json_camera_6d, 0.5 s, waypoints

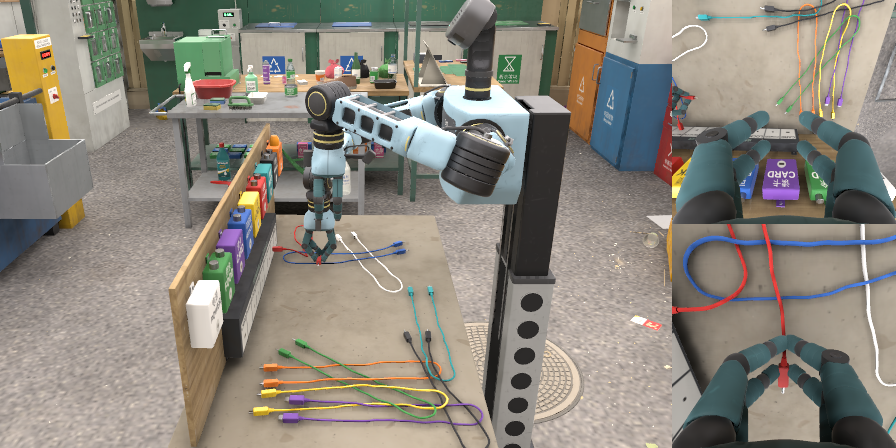R -44 83 1667, 1 92 38, 100 1 -5, 0, tips 19 -2 129, 19 7 132, -19 10 131, -19 -11 130. L -15 -30 1220, 0 91 40, -2 40 -91, 30, tips 19 23 131, 19 -23 131, -19 -23 131, -19 23 131. Base. Camera 1657, -1 -92 -40
{"right": {"position": [-0.044, 0.083, 1.667], "rotation": [0.046, -0.383, 0.923, 0.999, 0.008, -0.047], "gripper": 0.000, "thumb": [0.019, -0.002, 0.129], "index": [0.019, 0.007, 0.132], "middle": [-0.019, 0.010, 0.131], "ring": [-0.019, -0.011, 0.130]}, "left": {"position": [-0.015, -0.030, 1.220], "rotation": [1.000, 0.014, -0.020, -0.024, 0.404, -0.914], "gripper": 0.030, "thumb": [0.019, 0.023, 0.131], "index": [0.019, -0.023, 0.131], "middle": [-0.019, -0.023, 0.131], "ring": [-0.019, 0.023, 0.131]}, "base": [0.000, 0.000, 0.000]}

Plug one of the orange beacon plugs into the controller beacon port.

{"right": {"position": [-0.038, -0.033, 1.748], "rotation": [0.401, -0.357, 0.844, 0.916, 0.153, -0.371], "gripper": 0.001, "thumb": [0.019, 0.032, 0.100], "index": [0.019, -0.042, 0.078], "middle": [-0.019, -0.038, 0.082], "ring": [-0.019, 0.036, 0.083]}, "left": {"position": [-0.060, 0.105, 1.222], "rotation": [0.997, -0.023, 0.070, 0.073, 0.399, -0.914], "gripper": 0.030, "thumb": [0.019, 0.023, 0.131], "index": [0.019, -0.023, 0.131], "middle": [-0.019, -0.023, 0.131], "ring": [-0.019, 0.023, 0.131]}, "base": [0.000, 0.000, 0.000]}
